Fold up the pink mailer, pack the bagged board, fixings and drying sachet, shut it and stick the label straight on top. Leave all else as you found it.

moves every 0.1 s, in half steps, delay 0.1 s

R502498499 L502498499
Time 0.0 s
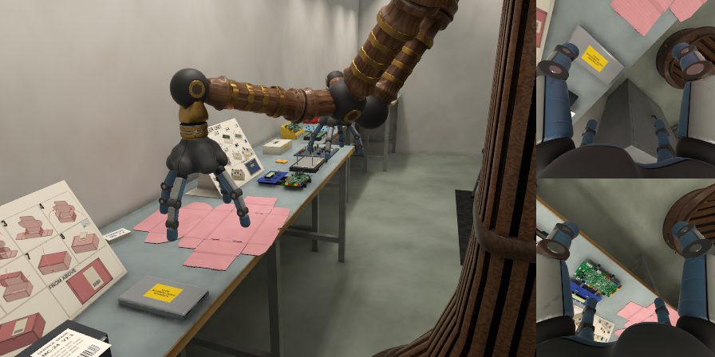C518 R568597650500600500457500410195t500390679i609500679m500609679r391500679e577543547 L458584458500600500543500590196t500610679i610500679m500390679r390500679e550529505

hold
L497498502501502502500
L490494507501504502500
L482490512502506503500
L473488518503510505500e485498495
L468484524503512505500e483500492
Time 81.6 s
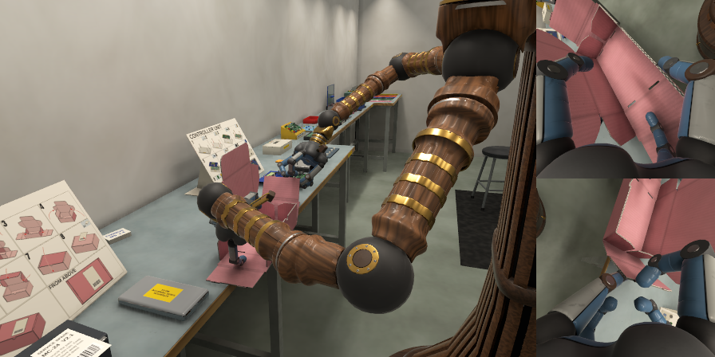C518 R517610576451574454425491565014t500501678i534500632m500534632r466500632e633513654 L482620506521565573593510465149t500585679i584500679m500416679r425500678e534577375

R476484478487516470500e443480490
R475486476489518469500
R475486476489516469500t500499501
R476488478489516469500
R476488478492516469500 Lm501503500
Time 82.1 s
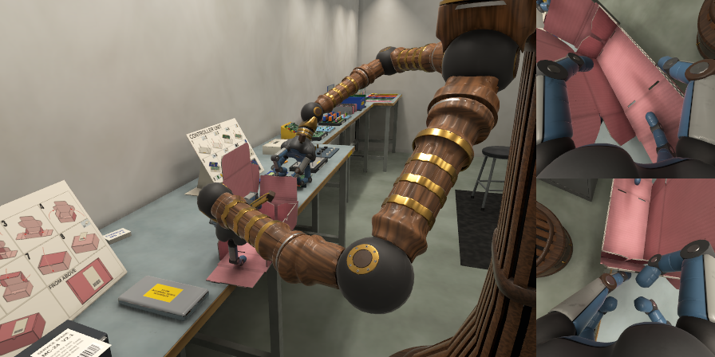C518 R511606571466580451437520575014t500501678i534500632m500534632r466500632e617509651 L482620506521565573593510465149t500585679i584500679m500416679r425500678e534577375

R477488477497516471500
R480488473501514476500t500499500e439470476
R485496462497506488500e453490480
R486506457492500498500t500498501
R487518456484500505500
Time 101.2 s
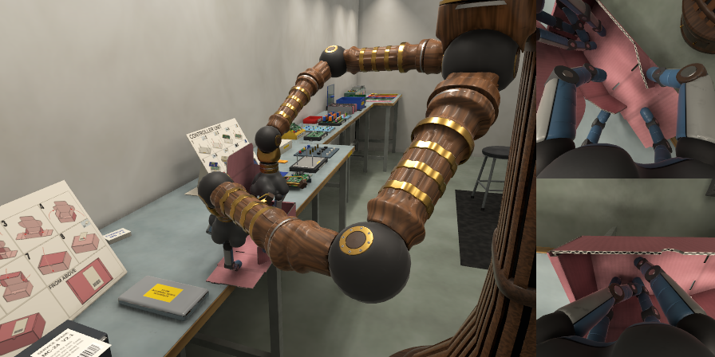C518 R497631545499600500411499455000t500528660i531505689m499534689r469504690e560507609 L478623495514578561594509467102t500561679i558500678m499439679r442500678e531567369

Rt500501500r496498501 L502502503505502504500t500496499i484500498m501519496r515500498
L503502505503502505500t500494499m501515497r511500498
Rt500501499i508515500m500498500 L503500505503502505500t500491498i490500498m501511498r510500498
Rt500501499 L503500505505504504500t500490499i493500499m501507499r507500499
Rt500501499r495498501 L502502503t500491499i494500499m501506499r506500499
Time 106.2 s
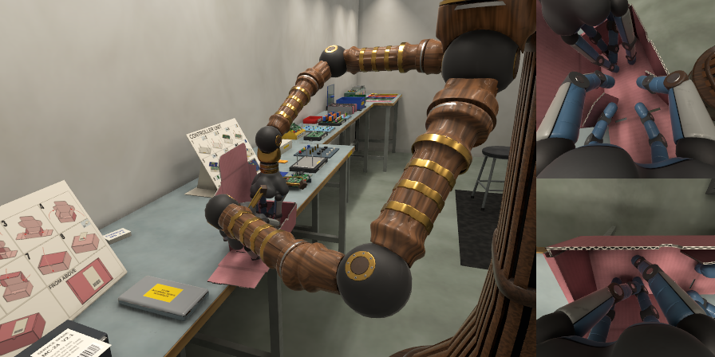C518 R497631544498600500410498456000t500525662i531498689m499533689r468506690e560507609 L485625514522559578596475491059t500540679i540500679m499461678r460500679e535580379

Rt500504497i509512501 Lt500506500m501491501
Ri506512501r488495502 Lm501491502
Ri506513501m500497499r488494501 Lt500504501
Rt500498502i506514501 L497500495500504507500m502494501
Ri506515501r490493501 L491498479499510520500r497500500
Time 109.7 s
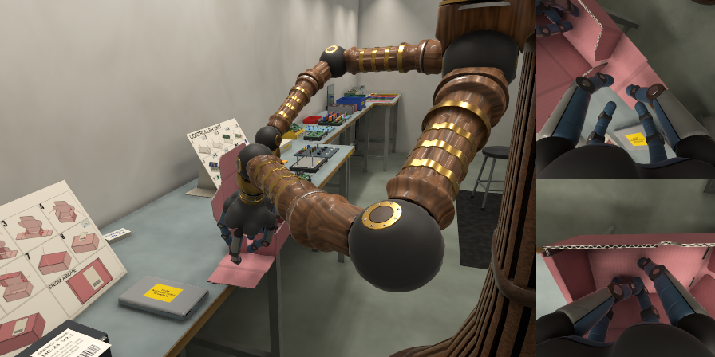C518 R496631544498600498410497456000t500526661i534510689m499534689r468505688e560507609 L480616479485590542590529469013t500492673i539496689m499460689r460497689e535554356

Ri500487501r495501499 Lr506499500
Rt500500499i501486501 Lt500496497i495499499m500505500r505500500
Rt500500499i501485500r498500501 Lt500502502i495501497m500509495r505500497
Ri503485500 Lt500512509i493503483m501509483r509502483
Rt500502499i502484500m500497500 Lt500519513i496504460m501508459r508503459
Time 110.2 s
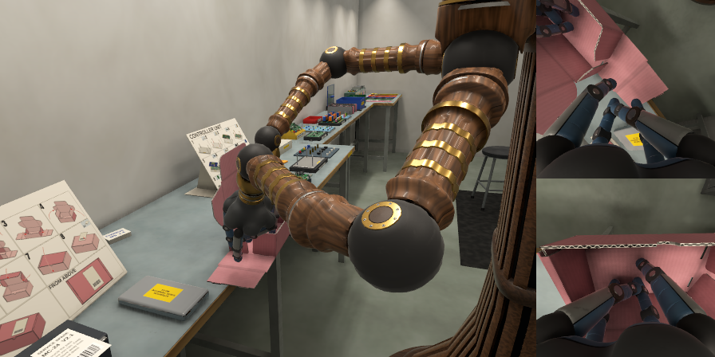C518 R496631543498600497410497457000t500527661i532509690m499535690r464505688e561507610 L480616479485590542590529469000t500475663i530495688m499470688r469497688e535554356

Ri500484500r499499501 Lt500526516i502504450m501496449r495503449
Ri499484500m500498500r500499501 Lt500521512i511503464m501495456r490502463
Rt500501499i499483500m500496499 Lt500517509i510501484m501500470r489500483
Rm500496499r501499501 Lt500504502m500495493r492500497
Rm500497499r501499501 Lt500501501i504500496m500498498r496500496
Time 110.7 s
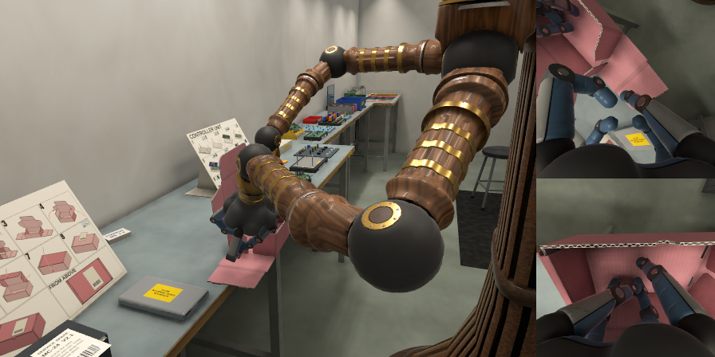C518 R496631544497600498410497457000t500527661i534507690m499535690r466504689e560507609 L480616479485590542590529469013t500499678i532500636m500467633r468500636e535554356

Ri498482500r501499501 L506502501498500501500
Rt500504497r501499501 L526518500493496512500
Ri497482499m500498500r502499501 L551534497487490523500m500500499
Rt500501499i501482500r501499501 L562540495485488529500
Ri501486500m500498499r499498501 L560542496485488529500
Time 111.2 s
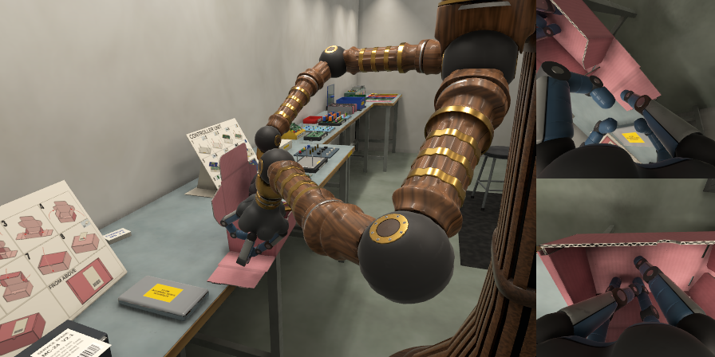C518 R496631544497600498410497457000t500528661i531501690m499537691r469505690e560507609 L488622478470589533587540471015t500500679i535500633m500466632r466500632e541560356

Ri501489500m500496499r498497501 L560542496485488529500
Rt500502498i496490498r498497500 L558544497485488529500
Rt500501499i494491497m500499500r497496501 L545550504489490527500
Ri496492498r496496501 L531554511492492524500
Ri503495500m501498499r495497501 L509554518497496521500
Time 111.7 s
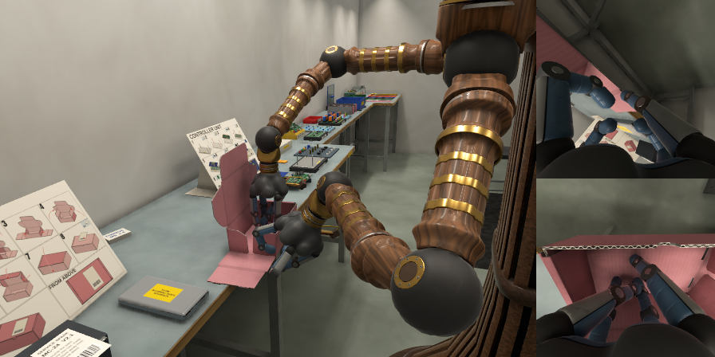C518 R496631544497600498410497456000t500527661i528493689m499536690r471504689e560507609 L500635478445581520577558474015t500500679i535500633m500466632r466500632e551575361

Ri505497500m500497499 L489546524500498514500
Ri506500501r494497501 L474530519502500506500
Ri506502501m500500501 L468514517502500503500
Ri505504501r493497501 L464504514
Ri505505501m500497500 L467500515
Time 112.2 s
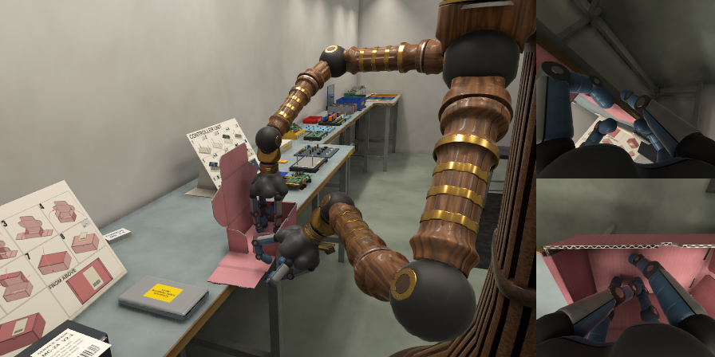C518 R496631544497600500410497456000t500527661i529492688m499535690r471504689e560507609 L494642483439577521573564476015t500500679i535500633m500466632r466500632e552580365

Rt500501499i504507502m500497499r492496501 L479498509
Rt500500499i505508502r492496501
Ri505509502m500495498
Rt500504496i505511501r493497501
Rt500504497i506512502r492497502 L500496500500500500500i500498500
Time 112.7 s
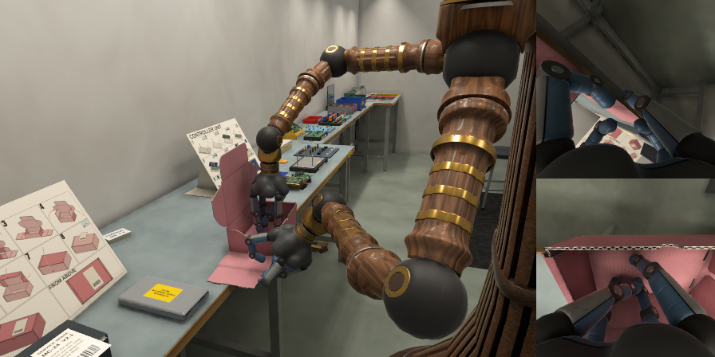C518 R497631544497600499410497456000t500526661i529494688m499534689r468503689e560507609 L490642484439577521573564476015t500500679i535501632m500466632r466500632e550581367

Ri507513502m500498500r491497502 L498472497506502498500i499498500
Rt500502498i505514501m500499500r491497502 L496448493513506494500e496462464
Rt500500499i509515502m500499500r492497502 L494440487522510490500i500501500e505440442
Rt500500499i509516502m500496499r492497502 L490444478527510487500i500501500
Ri509517501r492498502 L488448474529510483500t500498499
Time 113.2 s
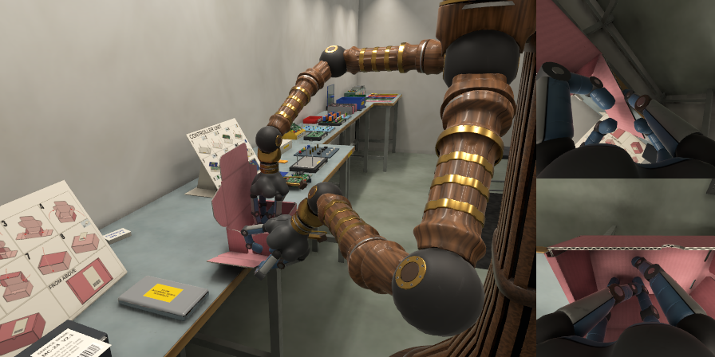C518 R497631544498600500410498455000t500527660i529502689m499534690r465502690e560507609 L489630481446576536576563481016t500502680i534500632m500466632r466500632e551569355

Rt500501499i510517501m500497499r494499502 L488452479532510479500
Ri508514500m500498499r496500501 L488454486531510477500t500497498
Ri510511501m500501500r498500501 L490456492530508476500
Ri510508501m500502501r500501500 L494460502526504473500e466410474
Ri510508501m500503501r501501500 L495466511519500471500t500498499
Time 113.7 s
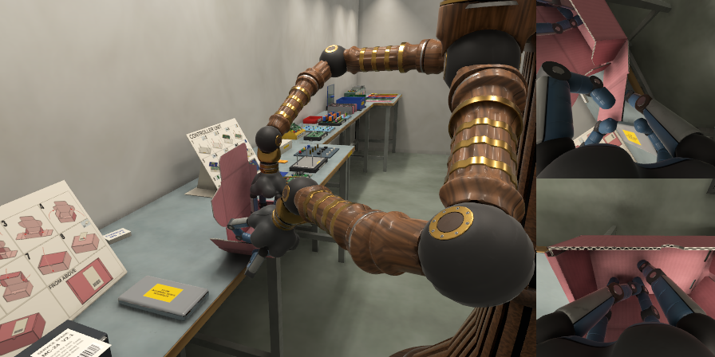C518 R497631545498600500410498456000t500527660i533515689m499535690r465501690e560506609 L487619479465573559587549491014t500500678i534500632m500466632r466500632e549546343

Rt500501499i507505500r501502500 L495470518515496468500
Rt500502499i507502501m500498500r501502500 L495474522513492465500
Ri507499501 L498476523510492465500
Ri506497501m499497500r500503500 L498478523508492466500
Rt500501499i507496501m500495499 L498480526507490467500
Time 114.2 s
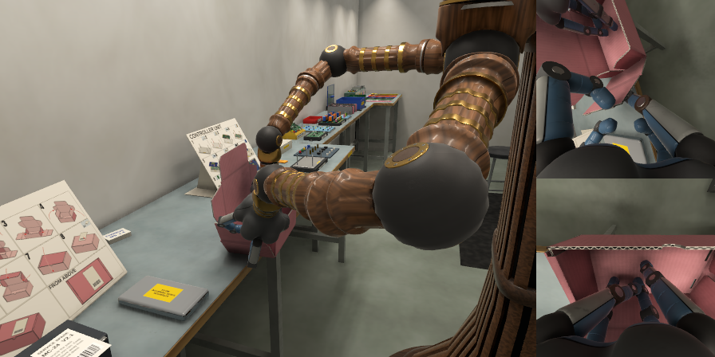C518 R496631545497600500410498456000t500527661i535517690m500536690r467501690e560506609 L486612484485574565598519501013t500499678i534500632m500466632r466500632e536532346

Rt500501499i506494501m499494499r500504500 L496482527504490466500t500500501e456476524
Rt500501500i505493501r500505500 L497484528498488468500t500501501e450478533
Ri506491501m499494498r499506500 L496484534492484469500e444478539
Rt500500499i505490500r499507500 L496486534489484469500t500497498
Rt500502497i506489500m499494498r498507500 L494486535487484470500t500501500
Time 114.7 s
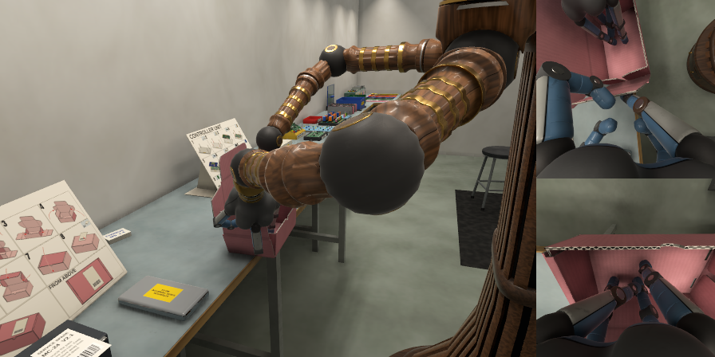C518 R496631544497600501410497456000t500527661i534516690m499535690r466500690e560506609 L485608491498578563599491514014t500499679i534500632m500466632r466500632e525527352

Ri507487500m500497499r500507499 L493486533487482470500
Rt500499500i505485499m500499499 L496486534487484470500
Rt500500499i503487500m500501500r502506499 L499488532486486476500t500502501
Ri501487500m500502500 L502490532485488481500t500502501
Rt500501499i500486501m500504501r502506499 L510496537495492489500e469494540
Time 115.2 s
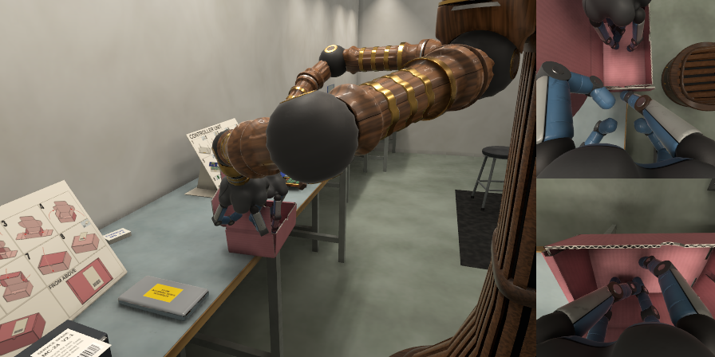C518 R496631545497600501410498457000t500526660i538509688m499534689r467503690e560506609 L484605500511584553590468531014t500499678i534500632m500466632r466500632e511522365

Rt500502499i499486501r502506499 L517504544506498494500e485520524
Rt500503498i498487501m500503501 L520516544516500495500e498548516
Rt500502499m500502501r504506499 L517528544523502495500
Ri499492501m500500501 L513540537526502492500t500503502
Rt500502499i499494501m501498500 L512550528528502491500t500504502
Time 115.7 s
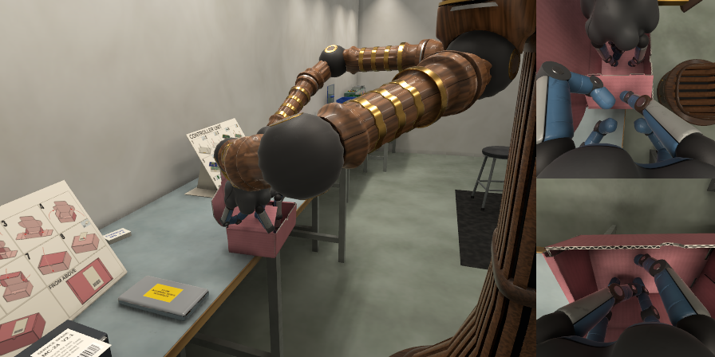C518 R496631545497600500410498457000t500528660i535499688m499536690r467504690e560506609 L488610512518575564586457527013t500498678i534500632m500466632r466500632e510535371

Rt500501499i499495501m501495500 L506554513524500493500t500504502
Rt500501500i500496501m502494499 L502550499514500496500
Ri500497501r501500500 L501536497492500503500t500502501e487494513
Rt500503497i502498501m503494498 L502520499475498509500t500501501e450434526
Rt500501498i500499501r501499500 L501508502478498507500
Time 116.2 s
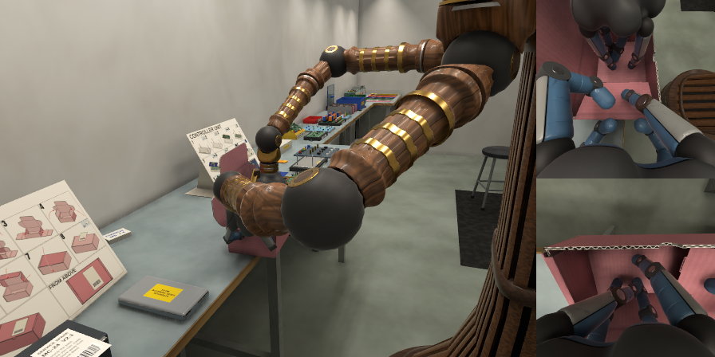C518 R496631544498600499410497457000t500528661i532497689m498536690r469507689e560507609 L489620513518573566586455525017t500502680i534500632m500466632r466500632e512542373

Rm503493498r501498500 Lt500499500
Rt500499500i501501500m502496498r500497500
Rt500504495i503501501m500499499r500496500
Rt500502498i503502501r500496500 Lt500499500
R508518504i502503500m500504501r500495500
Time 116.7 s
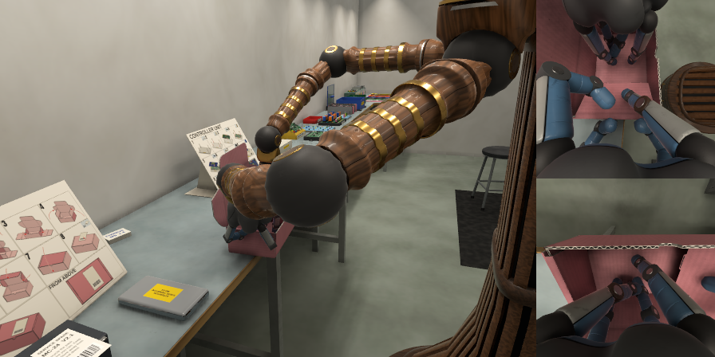C518 R496631544498600499410498456000t500528659i530498690m499534689r469507689e560507609 L489621513517575564586457527017t500502680i534500632m500466632r466500632e510540374

R508484504i503504501m500505501r500494501 Lt500498499
R507444503i503505500r499493501 Lt500495497
R503412501i506505501m500502500r499498500e505444504 Lt500496497
R508406502t500501499m500495499r501501499e509438506 L504500499t500498498
R526414514501500502500t500502499i505502501r501502499e523440521 L501510497501500502500t500498498r500500501
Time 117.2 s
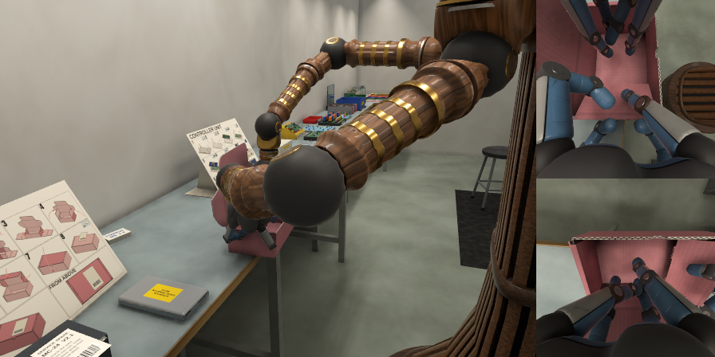C518 R497616545498600500410498456000t500529659i529505690m499538690r473502689e562496611 L489621513518575564586457527017t500502680i534500632m500466632r466500631e510540374

R546428527502500503500i505501501m500495499r502502499 L498522497t500497498
R565450541502500506500t500501500i503500500m500498500r493501501 L499524496492500503500t500497498
R578466549502500506500i504500500e561452553 L499522498480498506500r499500502
R585476552502500506500e564454549 L500516500471498510500t500497498
R585476552503500508500i505500501m500498500e567458547 L502512499466498513500
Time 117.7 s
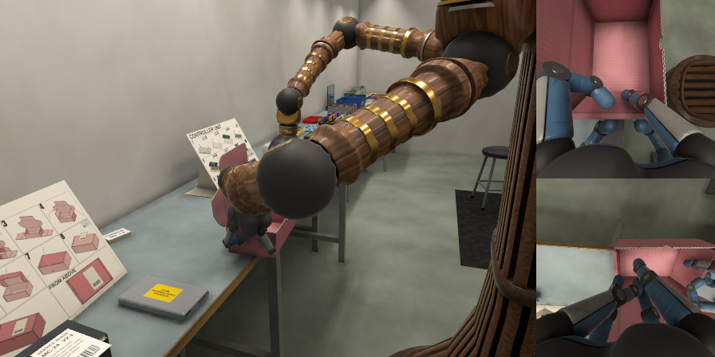C518 R515602556491600502411493456000t500529659i527505689m499537690r477504688e578480624 L488626512514583554588464532016t500501679i534500632m500466631r466500632e505534379

R586474551504500507500i505500501e574466550 L502512499464498514500t500496498
R580476545503498505500m500498500e575500556 L502512499463498513500t500499500
R549486527i506500501m500498500e552518542 L503512501463498513500m500500501
R515498512500500500500 L503516501463498513500t500496499m501500501
Rm500497499 L503520498462498511500
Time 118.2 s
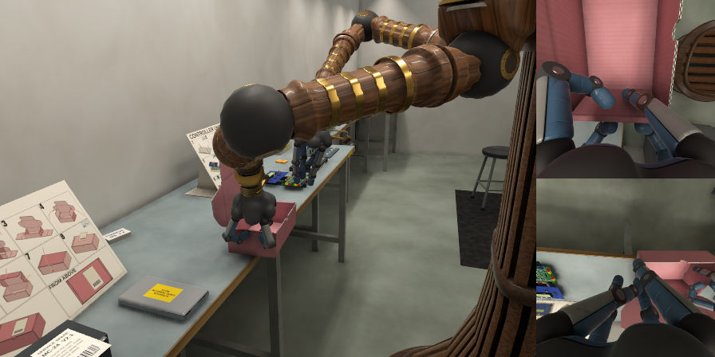C518 R530597565486599504411490455000t500529659i528505689m499539691r476504688e594477635 L487628511502597525590487542021t500504681i534500632m496463633r462497634e493520397

Rm500495499 L504524495458498513500t500493497m503503500
Ri505500501m500496499 L503528493456498513500m507504498r505504498e467474620
Rm500498500 L503532491456498513500t500490495m509505497r506504497
L501538487462498511500t500489494m512505497r508506496
Ri506500501 L502540484467500508500t500488493m514507494r511509494
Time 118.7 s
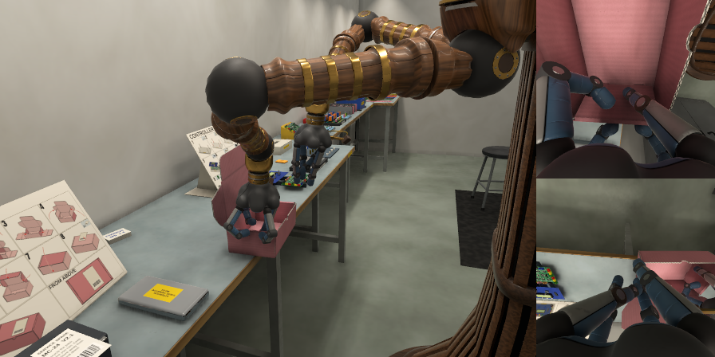C518 R530598566487599504411490455000t500529659i528505689m499539691r476504688e593477635 L487628511492600498589508545029t500506682i534500632m490457638r455491639e486512419

Rm500496499 L500542481t500487493m516511494r513511492
R498498497m500495499 Lm517509491r514512490
Lt500488493m515513491r513512491
Rt500500499 Lm510509492r511509491
Lm510509493r511509493
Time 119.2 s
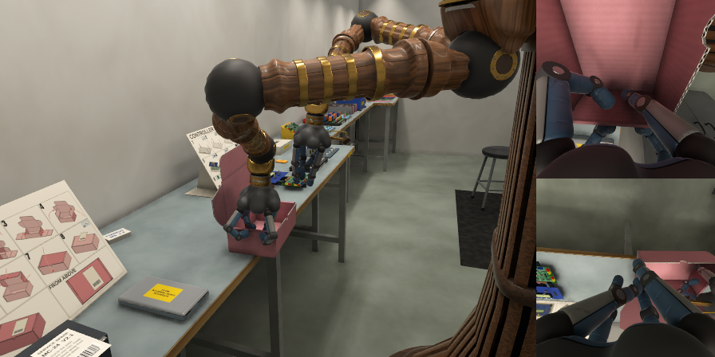C518 R530597565487599504411490455000t500529659i527505689m499538691r476504688e593477635 L486630509491599492589512545022t500503680i534500632m498461633r462497633e486513422

Ri506500501 Lt500487493m511510492r512510492
Rt500502498 L503520498487500502500t500487492
Lt500486492m511511492r513511492
Rt500502499i506500501 Lm511511491
Rt500502498 Lt500485491m511511491r514511491
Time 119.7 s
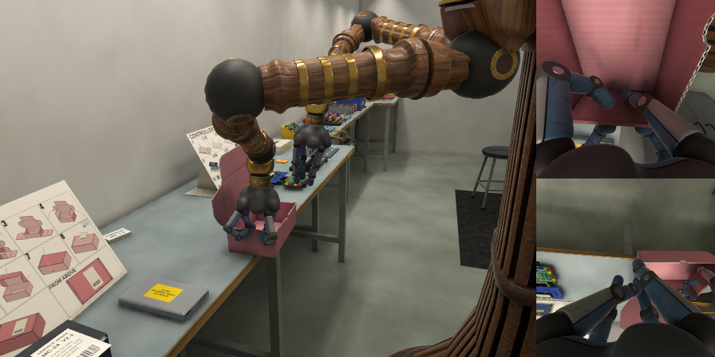C518 R530597565487599504411490455000t500529659i527505689m499537691r476504688e593477635 L486630508491599493589511545022t500504681i534500632m498463633r462498633e486513421

Ri506500501 Lt500484490m511512490r514511491
Rt500500499i506500501 Lt500483490
R502500503 L506520501t500482489m512512490r515511490
Rt500501498i506500501m500497499 Lm512512489r515511490
Rt500500499 Lt500481489m512512489
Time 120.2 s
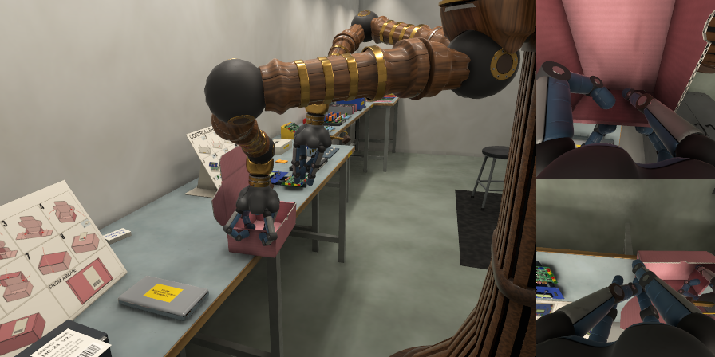C518 R530597565487599505411490455000t500528659i526505689m499536690r476504688e593477635 L486630508491599494589510545021t500504681i534500632m499463633r463499633e486513420

Lt500480488
Rt500501500m500499499 Lt500479487m512513488r516511489
L507518503488500501500
Rm500499500 L507514503499502498500t500478486m512513487
Rm500493499 L506512498505502497500t500477486e502510489
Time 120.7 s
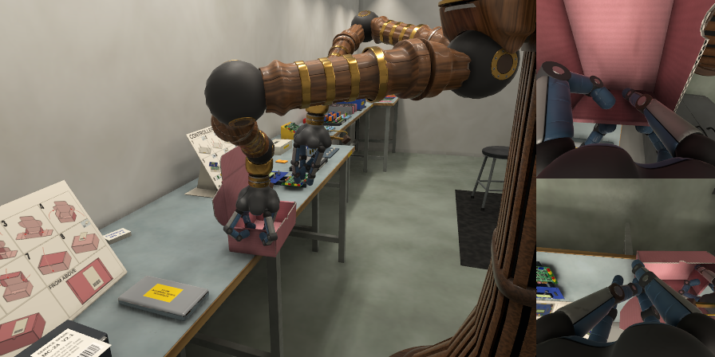C518 R530597566487599504411490455000t500528659i525505688m499536690r476504688e593477635 L486630509493600501589506545020t500504681i534500632m501465633r465501632e487514415

Rm500493499 L506508498508502494500t500476485r514509489e505512485
Rm500495499 L504504499508502494500t500476485m508510488e506512479
Rm500499500 L503500501508500494500t500476484m508509488
L503500501508500494500r510507490
L504498499509502496500m504507492r507507493
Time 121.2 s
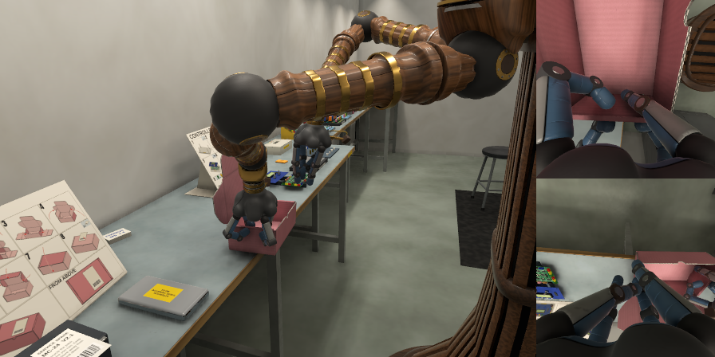C518 R530597566487599504411490455000t500528660i525505688m499536690r476504688e594477635 L487629510502598521590489543009t500500679i534500632m508471624r472505626e491519400

Rm500499499 L503498498509502496500m502506496r506505495
L501496497509500496500m499502498r505503496
L501496497509500496500m499501502r503501499e508506483
Rm500502501 L502496499508500497500t500485489m498500505r501501501
L502496499506500498500t500486490m498499507r499500503
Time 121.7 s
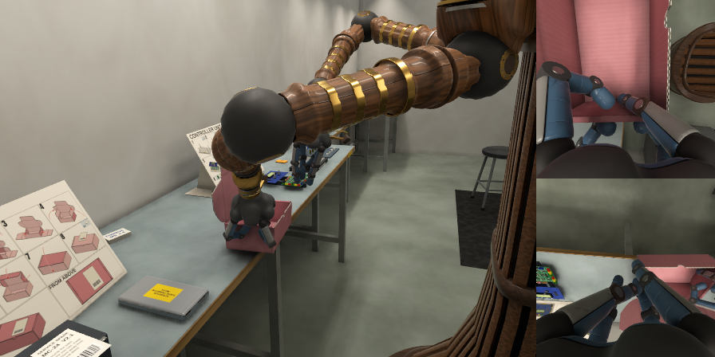C518 R530597565487599504411490455000t500528659i525505688m499537690r476504688e594477635 L487628510507593535589479539000t500491674i534500632m508474619r476507621e496523390

L502494499506500498500t500488491m498498507r498499505
Rt500501499m500498500 L502494499507500500500m498498507r497499506
Rm500497500 L502494499507500500500t500496496m498498507r496498507
Rm500496499 L503484498506500498500t500498498m498498506r496498508
Rm501494499 L503468501t500499499m497497507r496497508
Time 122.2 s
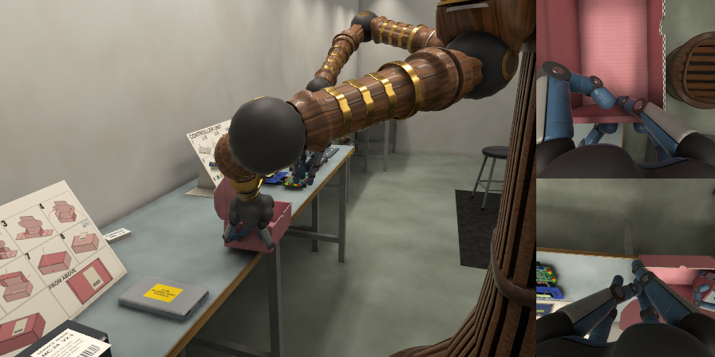C518 R530597565487599504411490455000t500528659i525505688m499538691r476504688e594477635 L487626510509590542589474538000t500488671i534500632m503472627r472504627e499525385

Rm501494499 L504460502496502505500t500499500m497496507r496498507
L504462502492504513500t500501501m496495508r496497506
Rm500495499 L507466503487506520500t500501501m497494506r495497505e478446529
Rt500501499 L507470500483510525500t500504503m498493504r494497503
L505474497482510527500t500506504m499493503r496499500
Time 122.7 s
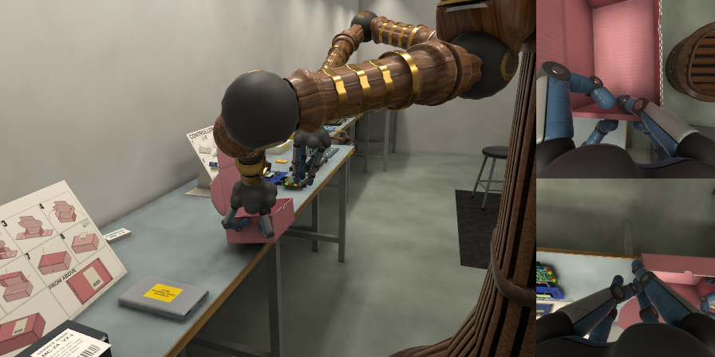C518 R530597565487599504411490455000t500528660i525505688m499537691r476504688e594477635 L487616510498594533593490535006t500490673i534500632m498465636r466499635e495513389

L503480493480510528500t500509505m500497499r499500497
Rt500501500m500496499 L504486488479510526500t500507504m502502496r501501497
L501490480477508523500t500505503m502504495e480456554
Rt500500499 L501494476474508522500
Rt500501499m500497499 L500496474473510520500
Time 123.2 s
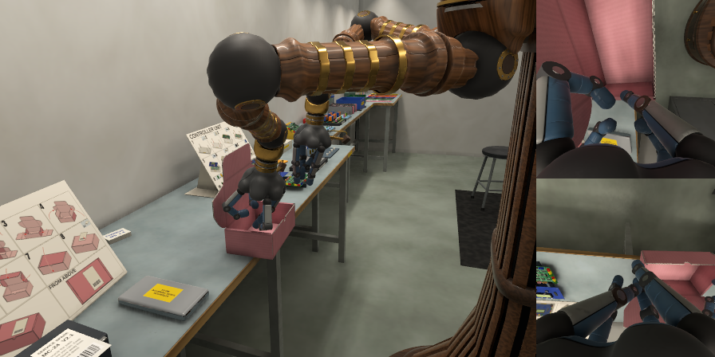C518 R530597565487599505411490455000t500529660i525505688m499537690r476504688e593477635 L486613505477596514595519525016t500500679i534500632m500465633r465500632e490501401

Rt500500499 L501500473473510520500
Rt500498501 L501498473473510520500r501500500
Rt500500499m500499499 L500498478479506516500
Rt500501499 L501498490490502507500
Rt500502498m500499499 L503500498497500502500
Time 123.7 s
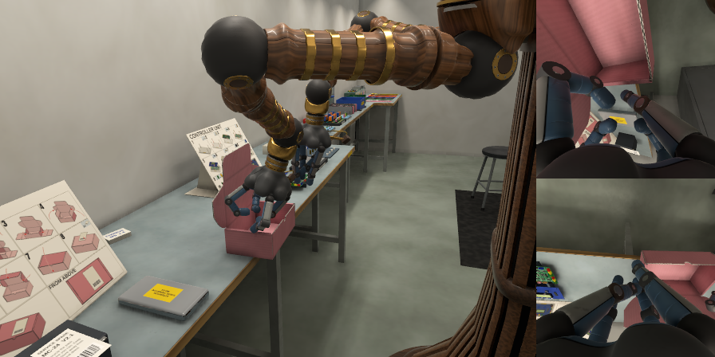C518 R530597566487599504411490455000t500528659i525505688m499536689r476504688e593477635 L485613499464593498592536513015t500500679i534500632m500465632r466500632e488497412

Rt500496504m500497500 Le498496511
Rt500497504
Rt500497504
Rt500501499m500500501 L495506489501502502500
Rt500505496m500498500 L481522472501502504500
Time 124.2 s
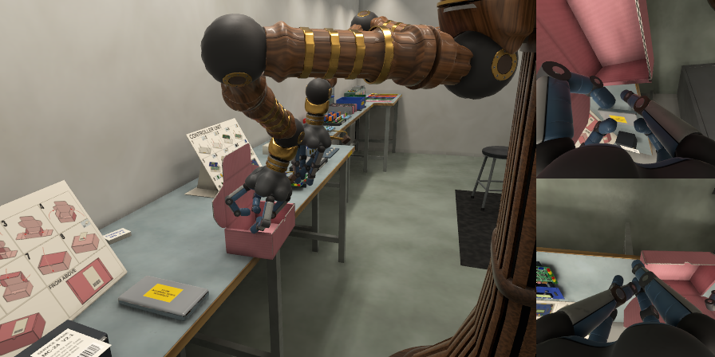C518 R530597566487599504411490455000t500526663i525505688m499535690r476504688e594477635 L485613498463593498592537513015t500500679i534500632m500465632r466500632e488496412

Rt500504497 L476534468501502504500
Rm500497499 L482540476502502503500e502524482
Rm500496499 L491540489e499526498
Rt500503497 L501538502
Rt500503498 L504530507
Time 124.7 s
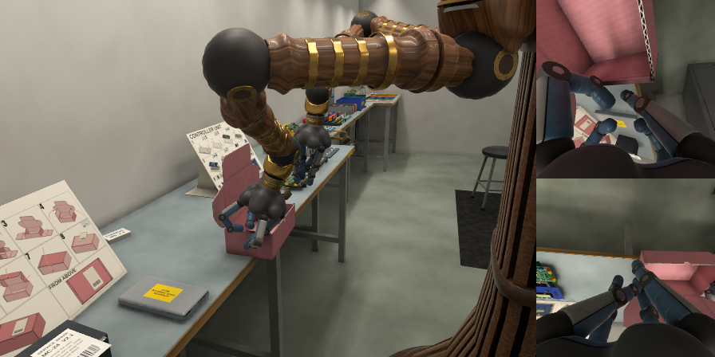C518 R530597565487599505411490455000t500527661i525505688m499536690r476504688e593477635 L480623493461592499591539512015t500500679i534500632m500465632r466500632e488501408

R503498501 L504520502
Rt500503497 L502520499
Rt500501499 L501526497i501502503
Rt500502498m500497499 L499526496i502503506
Li502503509
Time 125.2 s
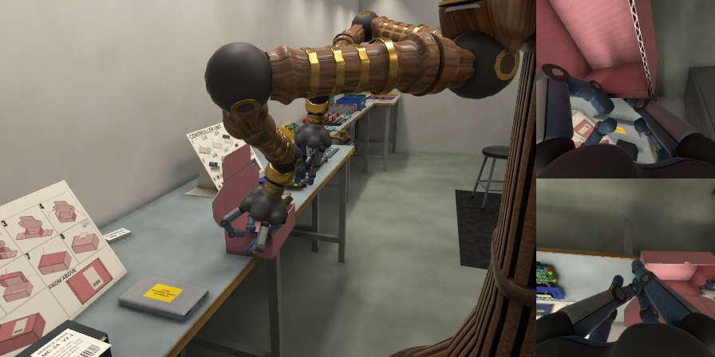C518 R530597566487599504411490455000t500527661i525505688m499535690r476504688e593477635 L481627495460592502591539513015t500500679i533496624m500465632r466500632e488507407

Li502504511
Rm500498500 L500518493493500500500i502504512
Li503505513
Rm500498500
Rm500496499 Li503506513
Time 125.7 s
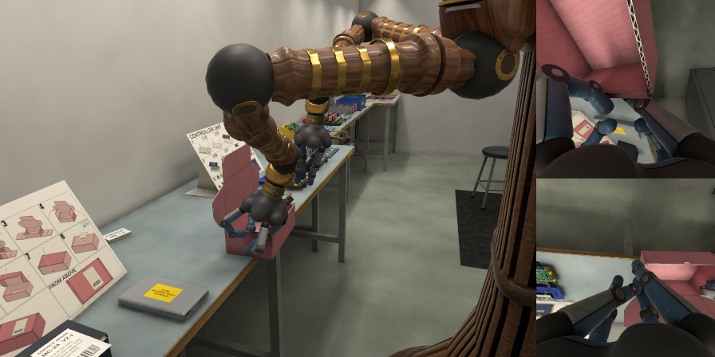C518 R530597566487599504411490455000t500527661i525505688m499536691r476504688e593477635 L481627495460592503591539513015t500500679i533496626m500465632r466500632e489507406

Rt500496503i512500502m500500499r491500501 Li504507513
Rt500468520i526499504m501512501r467499504 Li504507513
Rt500430530i558497501m501549498r440498501 Li504508513
Rt500397522i569495494m501563493r423497493 Li505508513
Rt500398500i567496487m501559488r434497487 Li504509512
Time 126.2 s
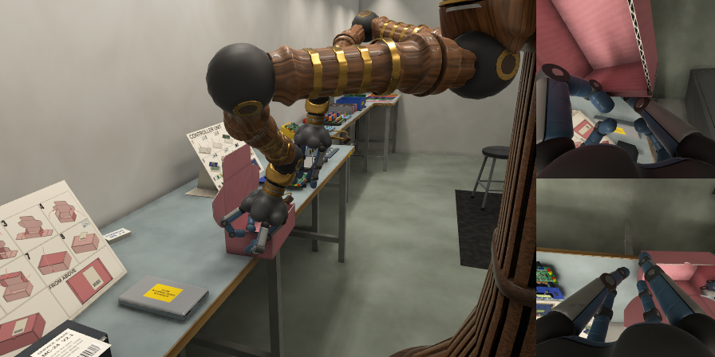C518 R530597566487599504411490455091t500462691i568502692m500572690r431502692e593477635 L481626494460592504591539513015t500500679i533497628m500465632r466500632e489507405

Rt500433490i541498487r461498487 Li505510512
Rt500470491m500519493r482499492 Li505510513
Rt500487495i508500496m500508497r493500496 Li505511513
Rt500493497
R505508478501500502500 L501514494i506511514e489496534
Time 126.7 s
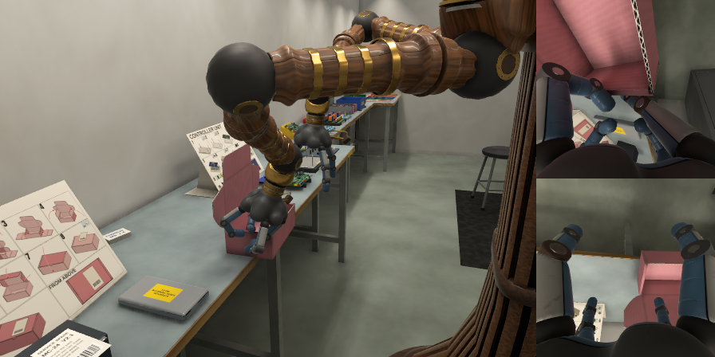C518 R530597566487599504411490455195t500394680i609500679m500609679r391500679e593477635 L481626494460592504591539514015t500500679i533499629m500465632r466500632e489507405

R511524437502502506500 L500494493i506511514
R514536409504502509500 L502472492487500499500i506510512
R516538401504500509500e420546452 L505448489489500495500e499448513
R519536401504500509500e420548445 L505426478491502489500i500498499e507424493
R523536404502500511500e421554439 L501416461493502483500i496493491e522414461
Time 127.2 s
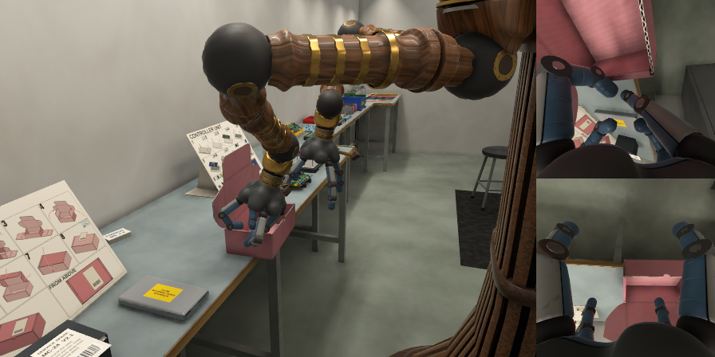C518 R533607543480598508412485456195t500390679i610500679m500610679r390500679e576487625 L481615491465594499593535511015t500500679i539509643m500465632r466500632e490495404

R521536402502500511500e424560433 L492424445499502477500i496492490e536420435
R518538404504502509500e425562423 L482434433502502474500i497494492
R510548414503502508500e435568423 L475442426504502473500
R503558431503500508500 L474444424506502472500
R494570461 L481456443505502478500
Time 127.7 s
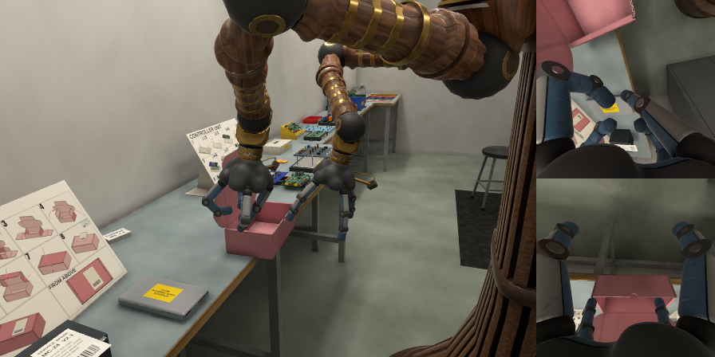C518 R536619519472595511412479456195t500390679i610500679m500610679r390500679e557505604 L476598473487599502599512510015t500500679i535500632m500465632r466500632e503477382

R483578489499500503500e488560479 L492476474
R475570509e498542494
R469548518e504524507
R464524514498500501500e504512507 L502500503500500500500
R463508510498502501500e502502503
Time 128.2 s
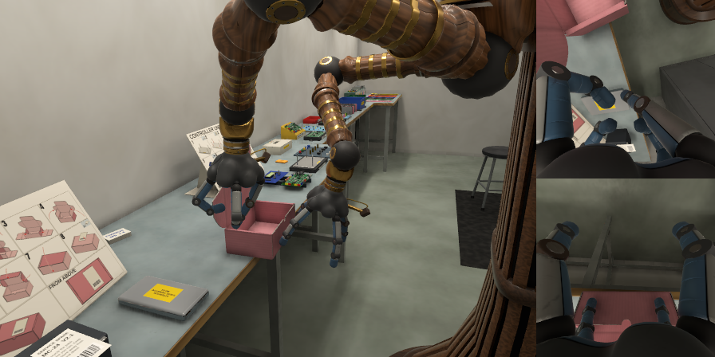C518 R529635519471595511413479456195t500390679i610500679m500610679r390500679e555515601 L475595470492600503599508509015t500500679i535500632m500465632r466500632e505475379

R462500508498504501500e500496500 L503498498
R463498510500504500500
R463498510500504500500
R463498510500504500500
R465498509500506500500
